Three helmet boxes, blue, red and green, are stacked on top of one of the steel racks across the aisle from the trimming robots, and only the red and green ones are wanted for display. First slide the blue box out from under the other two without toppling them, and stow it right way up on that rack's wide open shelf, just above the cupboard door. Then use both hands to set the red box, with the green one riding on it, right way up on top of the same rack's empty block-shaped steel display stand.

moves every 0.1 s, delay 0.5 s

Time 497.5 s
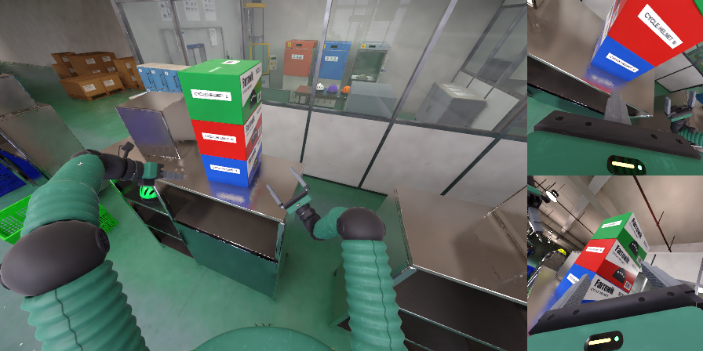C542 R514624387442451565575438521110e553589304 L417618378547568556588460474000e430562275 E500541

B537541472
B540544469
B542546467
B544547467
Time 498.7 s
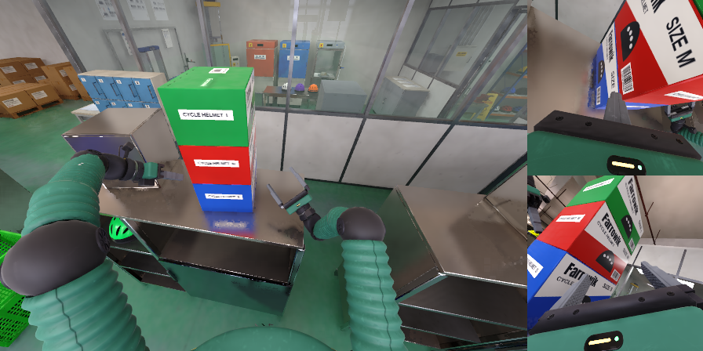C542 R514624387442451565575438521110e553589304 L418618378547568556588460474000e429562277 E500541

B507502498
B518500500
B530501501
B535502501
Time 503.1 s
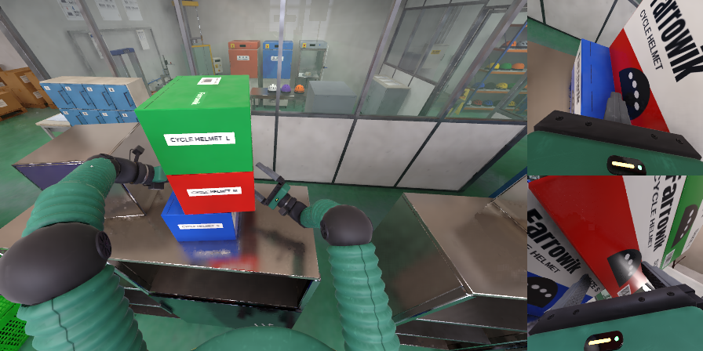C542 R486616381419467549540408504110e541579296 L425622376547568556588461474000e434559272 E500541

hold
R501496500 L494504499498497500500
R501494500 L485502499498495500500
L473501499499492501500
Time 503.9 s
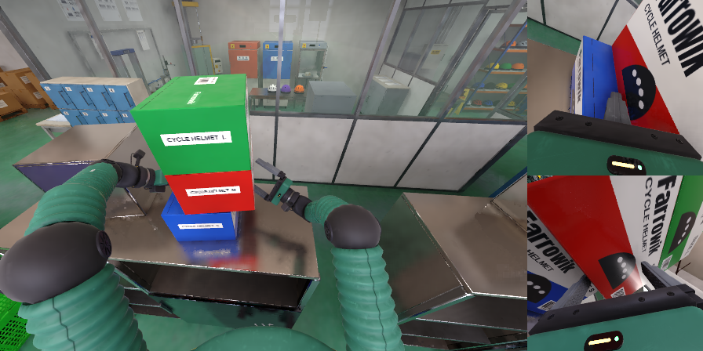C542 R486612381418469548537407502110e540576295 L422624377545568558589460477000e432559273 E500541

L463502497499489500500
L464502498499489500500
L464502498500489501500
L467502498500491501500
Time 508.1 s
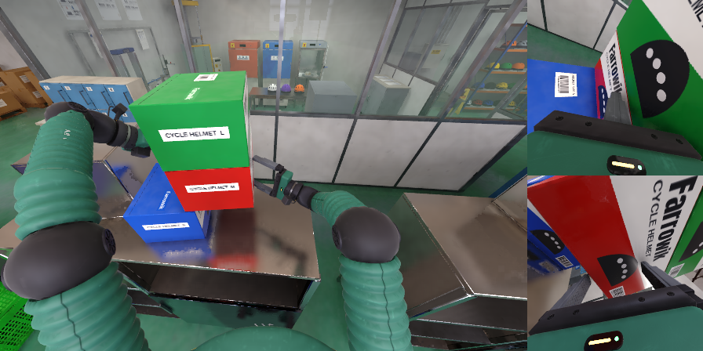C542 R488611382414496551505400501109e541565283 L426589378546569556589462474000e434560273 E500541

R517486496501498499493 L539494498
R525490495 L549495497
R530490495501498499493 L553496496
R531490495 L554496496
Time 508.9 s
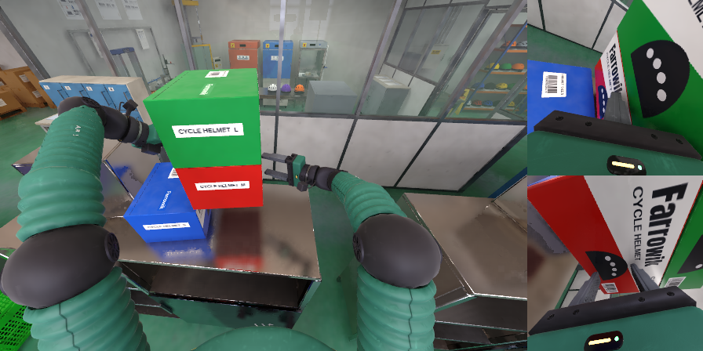C542 R503603381415514551484401500059e546560276 L439586378546569556589462474000e442556268 E500541

R524503496501498500493 L547510496
R521510497 L545516495
R518515497501498500491 L541521495
R513520497 L537526495
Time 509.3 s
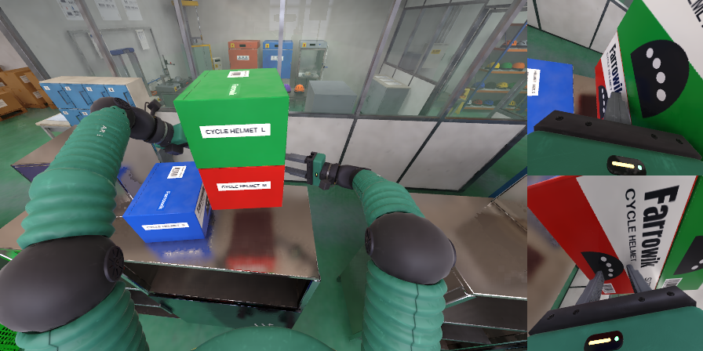C542 R519601381415514551483401500043e550561279 L455587378546569556589462474000e446553264 E500541

R509522497500498500493 L531530496e502501503
R503525497 L527532495
R499527497501499501494 L521534495
R495528497 L518536494
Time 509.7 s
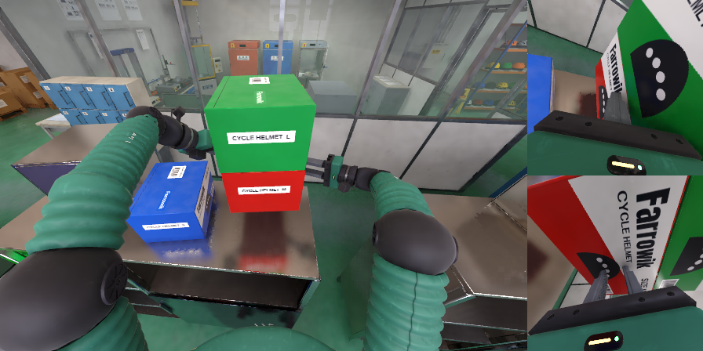C542 R533606381415515551483402499025e555565283 L469593378546569557589462474000e450552260 E500541

R493528497500498501495 L516536495
R491530497 L515536495
R491530498 L513536495
R490528498 L512532495
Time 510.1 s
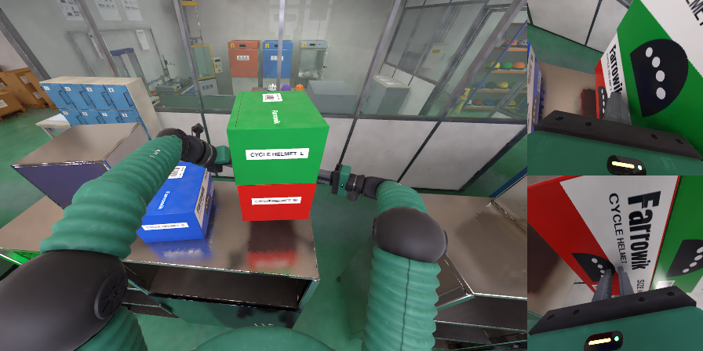C542 R540617381415515551482402500006e558571288 L477607378546569557589462474000e450552260 E500541

R489524497 L512526495
R488518497 L511518494
R488513497 L510512494
R488505497
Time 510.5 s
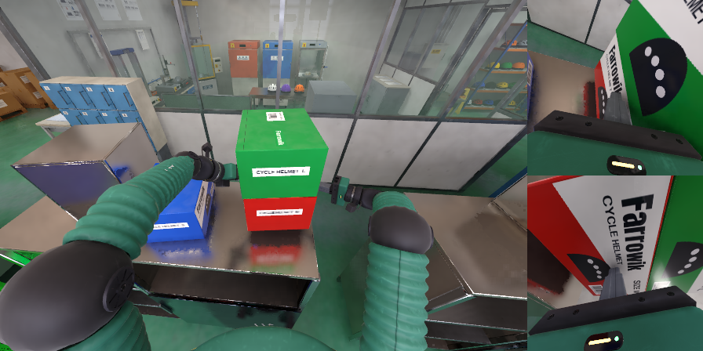C542 R542631381415516551482402500000e561577294 L480623378546568557589462474000e450553263 E500541

R488499497 L510501495
hold
hold
R495496499 L505499496
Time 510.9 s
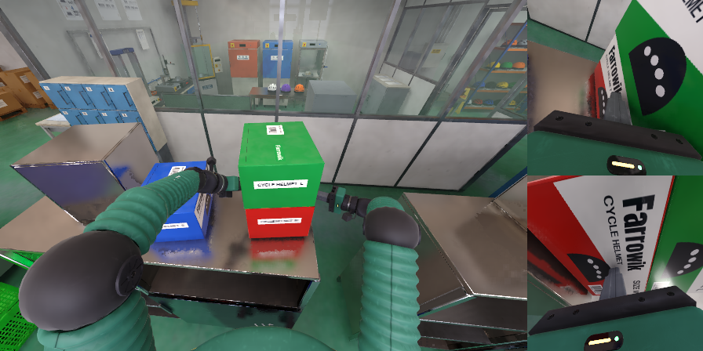C542 R543642380415516551482402500000e562583297 L480633377546568557589462474000e450554266 E500541

R502496498 L499498495
R511496497 L491493492
R520496494 L482485487
R528497489499501501500 L475475480
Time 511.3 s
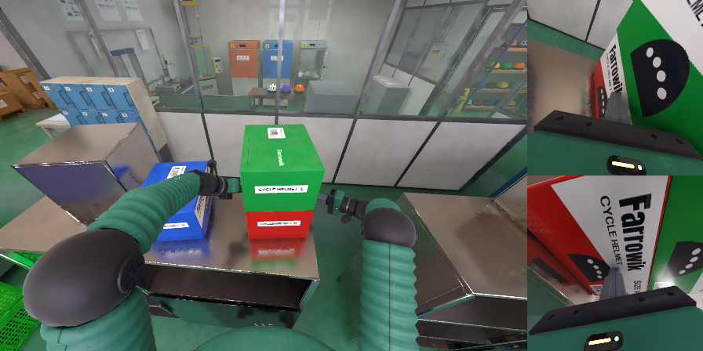C542 R543644381415516551482402500000e562583298 L480634377546568557589463473000e450554267 E500541

R530496486497502503500 L474468476501500500500
R526496484493503506500 L476471483503499500500
R520498484489504509500 L480477492505499501500
R516499486487505510500 L482481499506499501500
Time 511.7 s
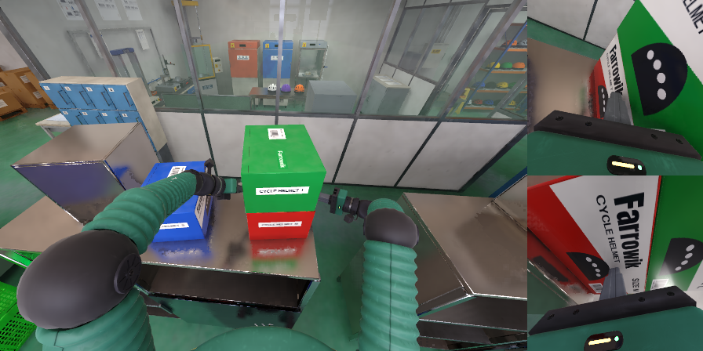C542 R548643380414515550483402499000e566585298 L476632375548568556588461472000e449554264 E500541

R514498487487505511500 L483483501507499500500
R514498486487505511500 L483484501507499500500
R515498485487505511500 L483483500507499501500
R515497484487504511500 L483481499507499501500
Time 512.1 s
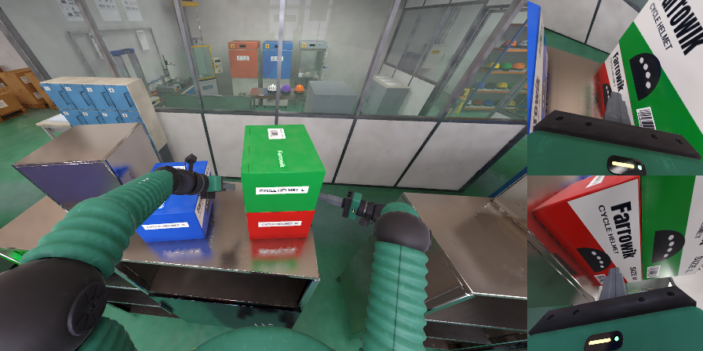C542 R559642375416513552491401510000e571585298 L467621369547566559588463471000e447550256 E500541

R515497484487504511500 L484482498507498501500
R515498484487505511500e512496491 L484482499507498500500
R514498485487505510500e512495490 L484483500507499500500
R514498485487505510500 L483483500507499501500
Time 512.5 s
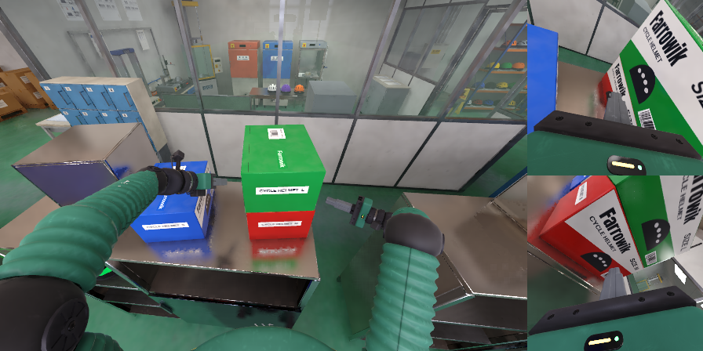C542 R566642369418510557509405529000e574584295 L460614370545560566589467469000e446549251 E500541

R513499486488504510500 L484483500506498501500
R508499491492502507500 L489489499504499500500
R502498496
L499499499
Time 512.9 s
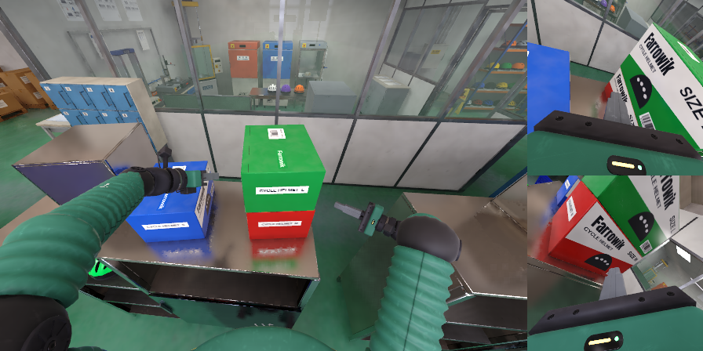C542 R573642363421508561526415546000e579582291 L454607370544553573590471468000e446549248 E500541

hold
hold
hold
R498498498 L498498498
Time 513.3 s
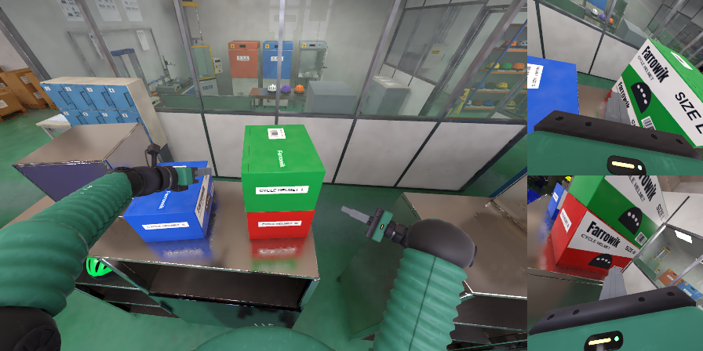C542 R577642360423508563536424554000e581581290 L449603370542549576591473467000e446548247 E500541

R497498498 L496498498
hold
hold
hold
L499499499
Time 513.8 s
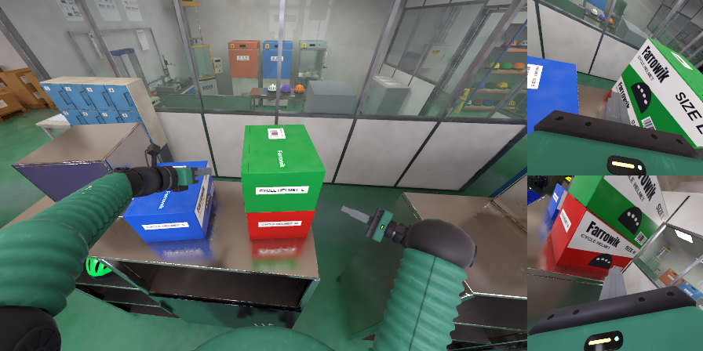C542 R577642360423508563536424554000e581581290 L450603370542549576591473467000e446548246 E500541

B499501500
B496505499
B491513498
B485521497
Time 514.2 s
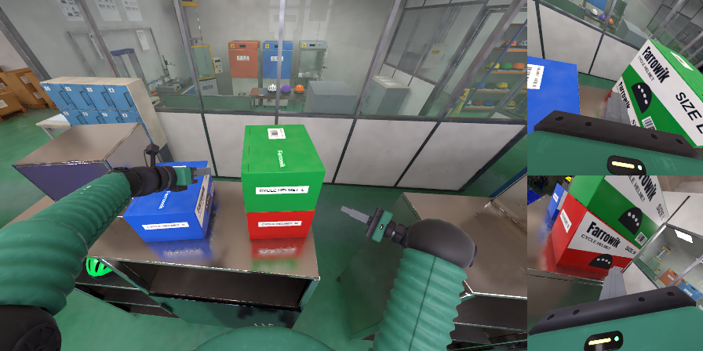C542 R576642360423508563536424554000e581581290 L449603370542549576591473467000e446548247 E500541

B479528495
B474534494
B470541494
B467545493
B464549492
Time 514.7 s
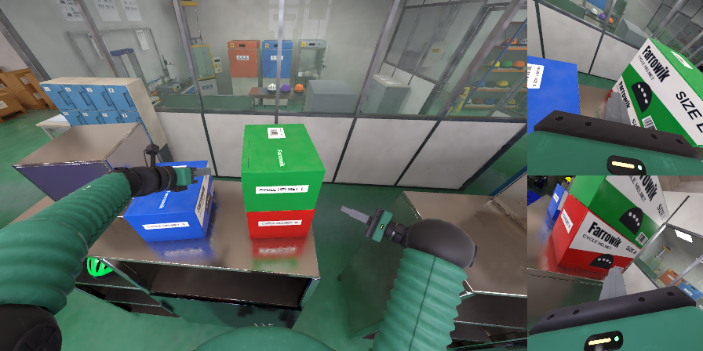C542 R575643359422508563536424554000e575580287 L448603370542550576591474467000e441548244 E500541

B462551491
B461552491
B461552492
B461552492
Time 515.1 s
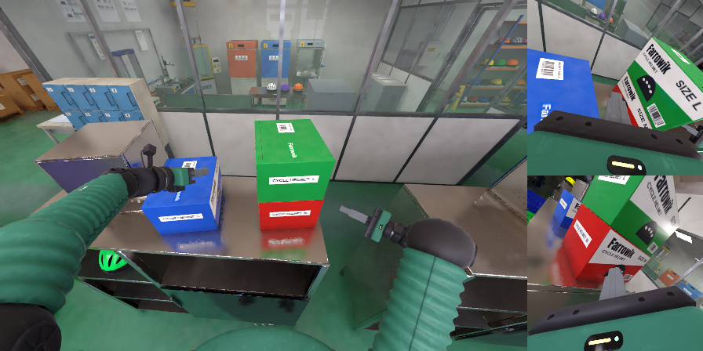C542 R574642359422508563536424554000e575580287 L447603370542549576591473467000e440548245 E500541

B463550492
B466546492
B469542493
B473536494
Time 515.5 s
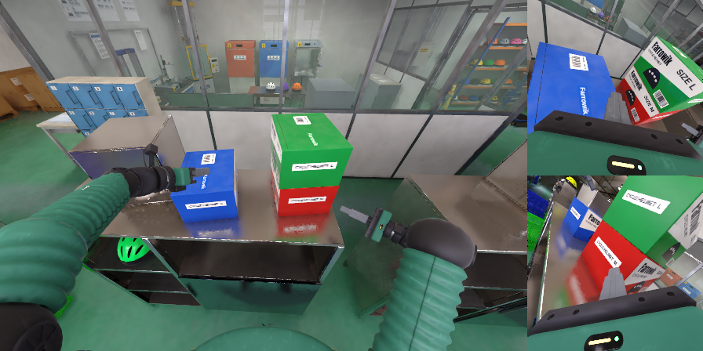C542 R575642360422508563536424554000e577581287 L448603370542549576591473467000e442548245 E500541

B478529495
B484522496
B489515498
B494507499
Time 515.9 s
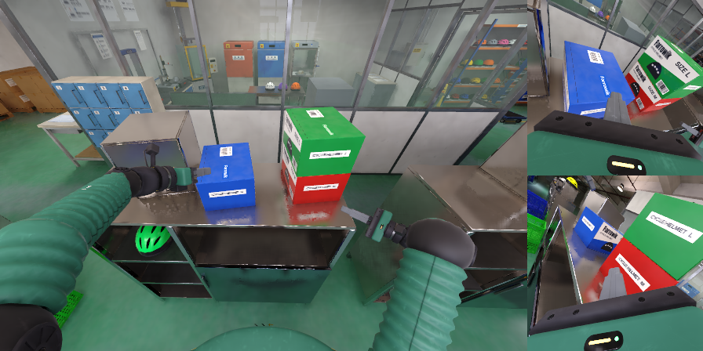C542 R577642360423508563536424554000e580581289 L449603371542549576591473467000e445548246 E500541

hold
hold
hold
hold
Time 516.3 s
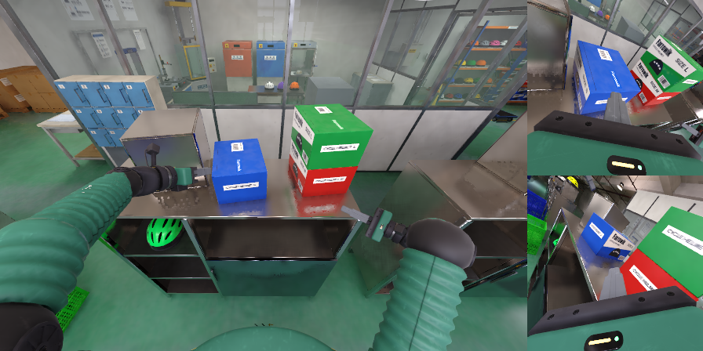C542 R577641360423508563536424554000e583581291 L450603371542549576590473467000e448549248 E500541

hold
hold
hold
hold
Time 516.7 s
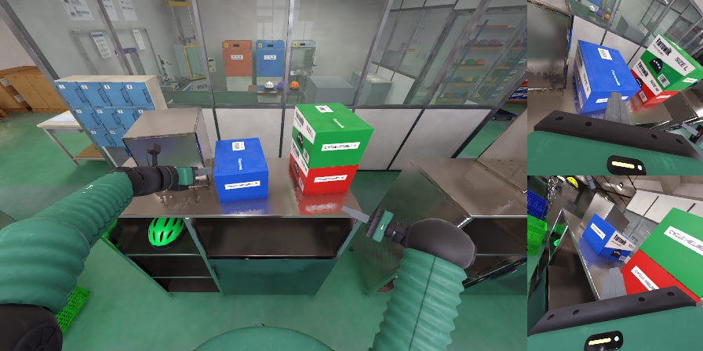C542 R577642360423508563536424554000e581581290 L450603371542549576591473467000e446548247 E500541

hold
hold
R482497513495502504500 L495503511503499500500
R463495526489504509500 L490508523506499500500
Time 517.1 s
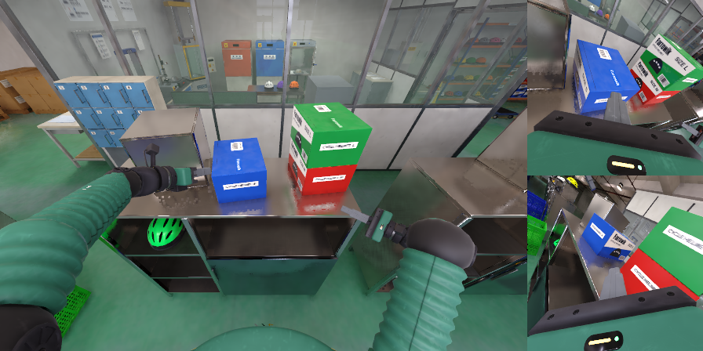C542 R576642360423508563536424554000e580581290 L449603370542549576591473467000e445548247 E500541

R453494533487505511500 L487511530507499501500
R453495534486506511500 L485512532507499501500
R454495534486506510500 L485511531507498500500
R455495532486506510500 L487510528508498500500
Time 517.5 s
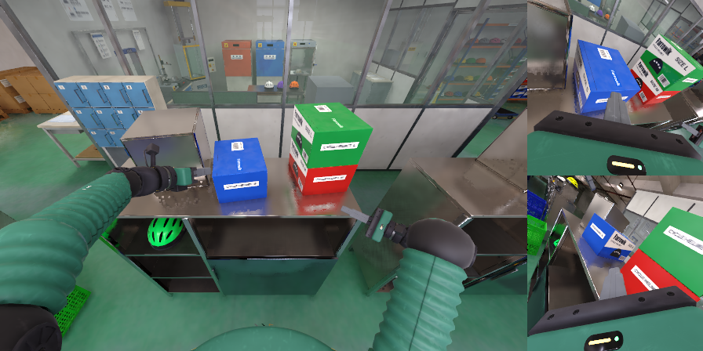C542 R576642360423508563537425555000e579580290 L449603371542549577591473467000e445549249 E500541

R456494531487506511500 L489509527508498501500
R457494531487506511500 L489509527508498501500
R457494532487506510500 L489509529507498501500
R456494533486506510500 L489510530507498501500
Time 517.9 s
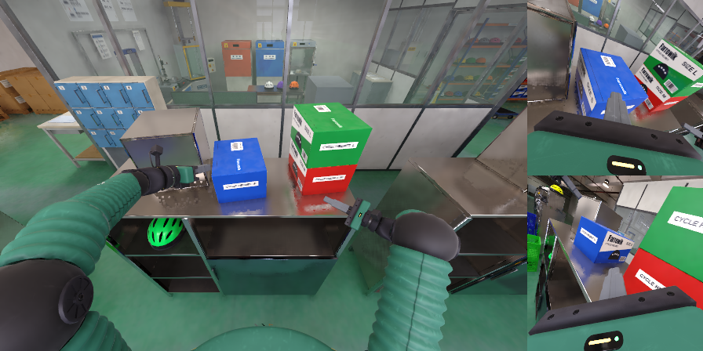C542 R557641374426509567552444564000e568576292 L444608384541542581591477466000e443552261 E500541

R456495533486506511500 L489510529508498501500
R456495532487506511500 L488510529508498500500
R457495532487506510500 L489510528508499500500
R459495533487506510500 L490511527507499501500
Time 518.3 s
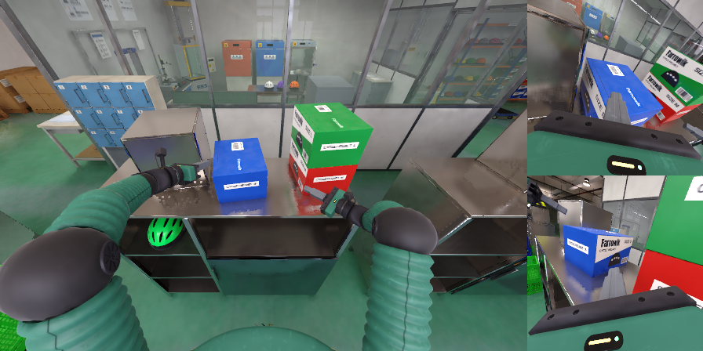C542 R539639389430511570564466569000e560575293 L440613396539534586592482466000e440558273 E500541

R464495538489506509500 L492518522506498501500
R470496543492505507500 L494525517505498500500
R479497548495503504500 L497534510504499500500
R487498547 L499538504
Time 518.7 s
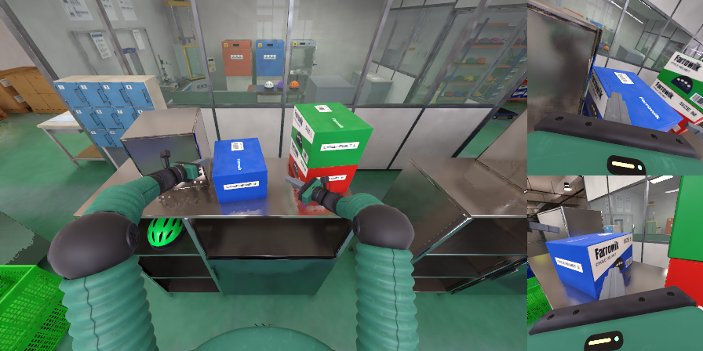C542 R520638403433514573573491568000e552577295 L435618409537525589593486466000e436567284 E500541

R495498530 L501525500
hold
R503496498
hold
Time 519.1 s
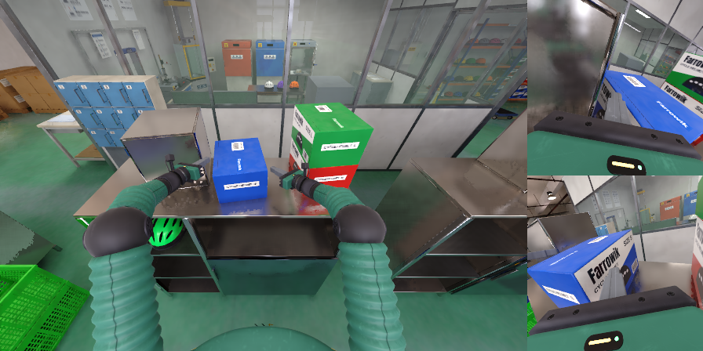C542 R505637421436518575577509564000e546587303 L432628419536519592593489466000e434577293 E500541

hold
hold
hold
R501500500 L502500501
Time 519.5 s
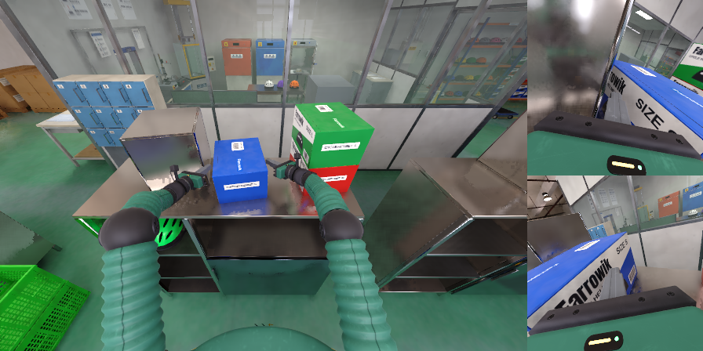C542 R503637431436519575577510563000e545595305 L432637419535518592593489466000e433580294 E500541

R502500499 L502499501
L502498499
hold
hold
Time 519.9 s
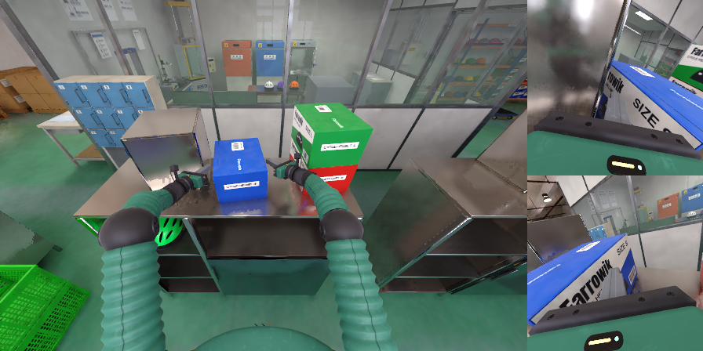C542 R503637431437518575577510563000e545595306 L432636419535518592594489466000e432580296 E500541

hold
R495498496 L507498497
R490497494500499501500 L512498496500499501500
R488496494 L513497497
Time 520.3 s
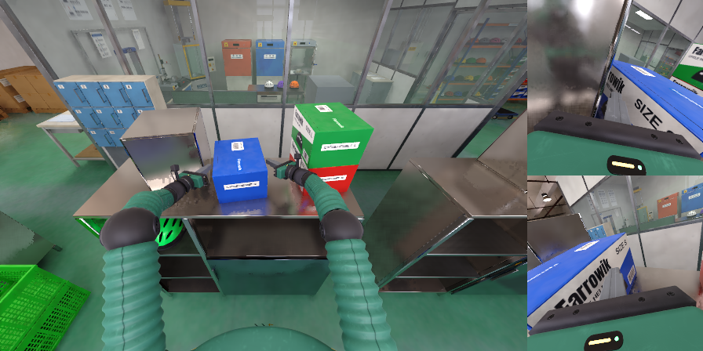C542 R503637431437518575577510563000e545596306 L432637420535518592593489466000e433581295 E500541

R490498494 L512498498
R491499495 L512498500
R488497495 L515497500
R488491495 L515491500
